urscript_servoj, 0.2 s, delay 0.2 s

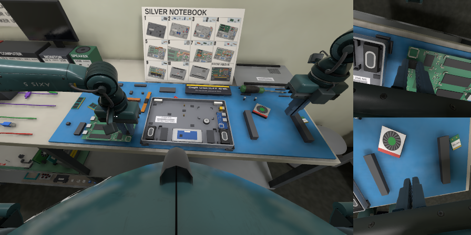R joints 98 75 -96 111 -88 90 39, 403 -365 100, 0 0 -100, -6 -100 0, 4. L joints 97 46 -108 122 -92 76 -109, 371 163 36, -1 -1 -100, 7 100 -1, 15. Torso joints 371. Base. Head 0 52. Camera 105 0 442, 62 0 -78, 0 -100 0
servoj([1.7028, 1.3151, -1.6827, 1.9417, -1.5376, 1.5704, 0.6848]) # right
rq_move(247) # right
servoj([1.6892, 0.8102, -1.8874, 2.1231, -1.6134, 1.3277, -1.9078]) # left
rq_move(220) # left
set_torso([0.371])
set_base([0.000, 0.000, 0.0000])
set_head([-0.0016, 0.8989])

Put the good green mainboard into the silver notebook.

servoj([1.7038, 1.3149, -1.6820, 1.9403, -1.5363, 1.5719, 0.6836]) # right
rq_move(239) # right
servoj([1.7640, 0.7138, -1.8441, 2.0811, -1.5079, 1.3754, -1.8709]) # left
rq_move(240) # left
set_base([0.000, 0.000, 0.0001])
